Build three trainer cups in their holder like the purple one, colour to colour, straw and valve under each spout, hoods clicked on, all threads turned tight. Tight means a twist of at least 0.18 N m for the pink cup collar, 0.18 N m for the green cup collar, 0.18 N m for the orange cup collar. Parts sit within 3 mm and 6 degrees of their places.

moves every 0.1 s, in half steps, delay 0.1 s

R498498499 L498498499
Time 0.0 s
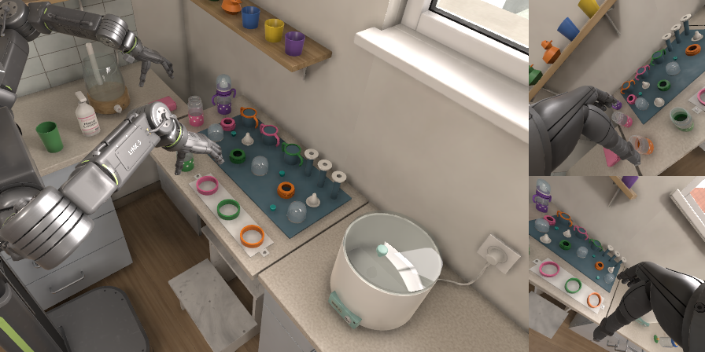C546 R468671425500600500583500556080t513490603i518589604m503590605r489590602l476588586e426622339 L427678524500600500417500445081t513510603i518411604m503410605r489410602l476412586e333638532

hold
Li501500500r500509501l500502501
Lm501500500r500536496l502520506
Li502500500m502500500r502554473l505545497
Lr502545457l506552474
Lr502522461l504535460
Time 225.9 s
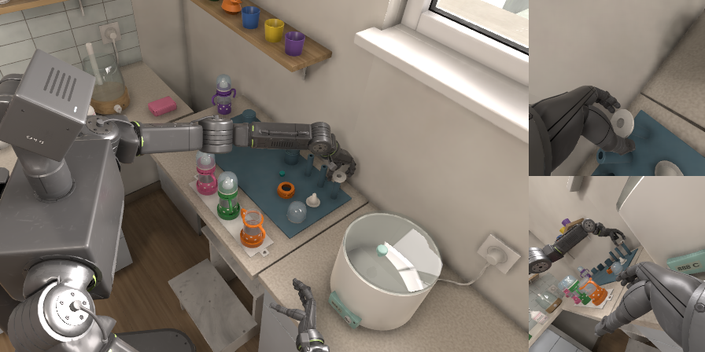C546 R525734373428513568569500573076t513495605i518583605m503584605r490584602l476584588e475709298 L573728473500600500407500463057t513495605i520426606m505427605r492466555l482467551e476679460

Lt500489500i500511500m500512500
Li500512500m500509500
L494494498t500498499i500500499m500501499l500500499
L494472498t501491499i500500499m500501498r500500499l500500498
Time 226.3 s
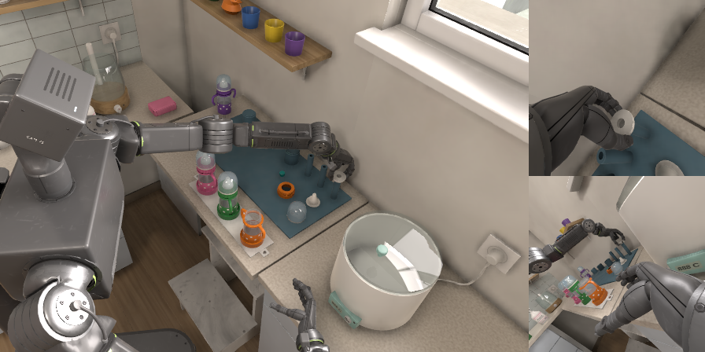C546 R525734373428513568569500573076t513495605i518583605m503584605r490584602l476584588e475709298 L573728474500600500407500464041t513490605i520437606m505437606r492466555l482467551e476679461

L495446497t501486498i499502499m500503498r500500497
L497410498m500505499l501500498
L497392498i499507499m500508498l501499498e505452515
L496390499i499508499r500500498
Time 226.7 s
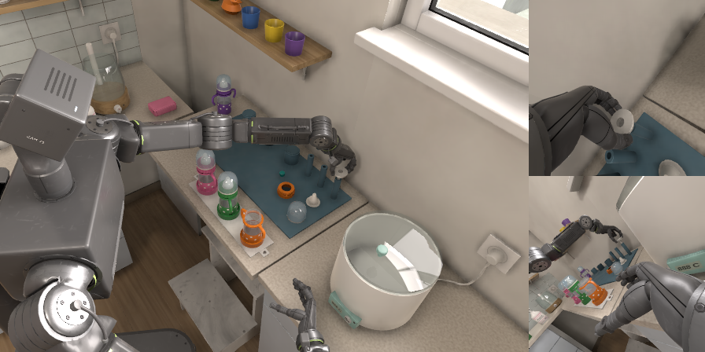C546 R525734373428513568569500573076t513495605i518583605m503584605r490584602l476584588e475709298 L573719473500600500407500464041t513487604i520434605m505434605r492466553l482467548e475675464

L492404497500502500500m500508498r500500498l501500498
L479430488t500488498r500500498l500500498
L462456477500504500500
L437474461500504500500t500489498i500505499m500506499r500500498l500500498
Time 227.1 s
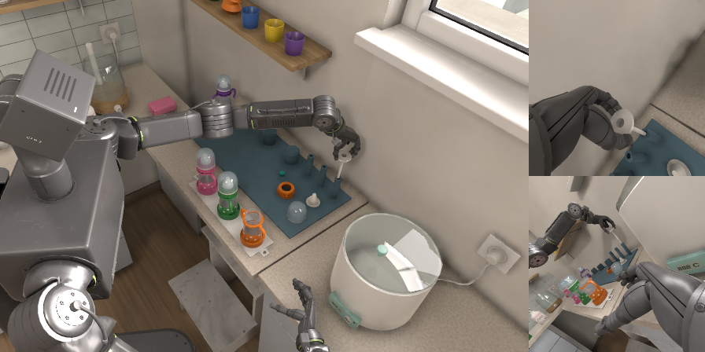C546 R525734373428513568569500573076t513495605i518583605m503584605r490584602l476584588e475709298 L572704473500600500407500464040t513488604i520436605m505436605r492466551l483467546e475670466

L415486451498506499500t500487498r500500498e442510570
L397490439497508501500l500500498e431490579
L384494433499508502500r500499498e433470576
L378496427498508503500m500507499l500499499e437456566
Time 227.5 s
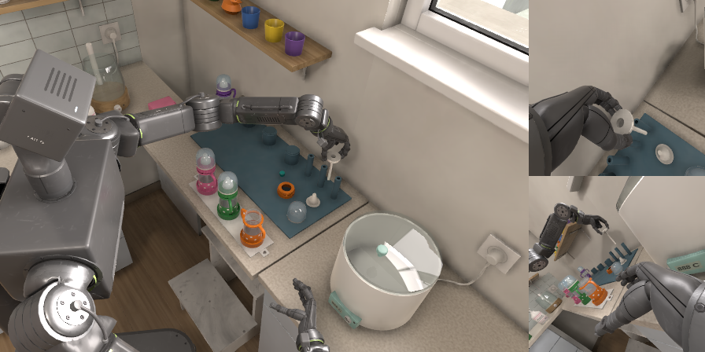C546 R525734373428513568569500573076t513495605i518583605m503584605r490584602l476584588e475709298 L560701466502600501406502467040t513488604i520436605m505435605r492466549l482467544e465671478

L377498426498508503500e441448557
L377498426498508503500e449446545
L377496426498508503500e454444537
L378494427498508503500m500507498r500499499l500499499e462446528
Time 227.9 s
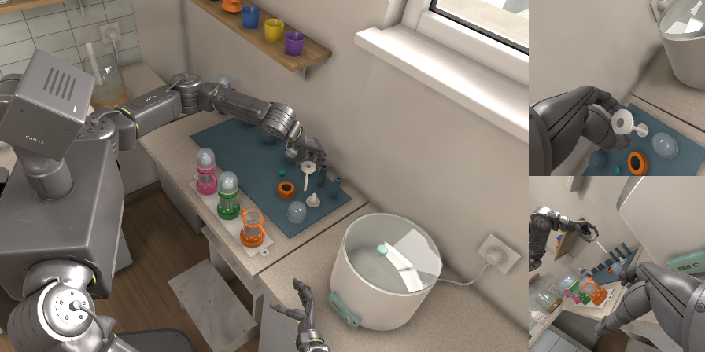C546 R525734373428513568569500573076t513495605i518583605m503584605r490584602l476584588e475709298 L540700453502600501404502471040t513488604i520436605m505436606r492465548l482466543e454663489

Re502498504 L378494427498508503500e468446520
L383494427498508503500e473446516
L386496430498508503500e484450506
L401498439498508503500e489452502
